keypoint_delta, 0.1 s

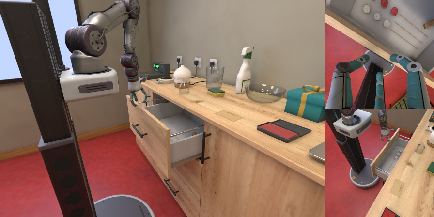R -147 306 902, 8 98 16, 50 10 -86, 48, tips 0 -31 123, 26 15 123, -26 15 123. Camera 570, -1 36 93, 100 4 0

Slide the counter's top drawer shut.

R462525497497499505487502490t500500500i500500500m500500500
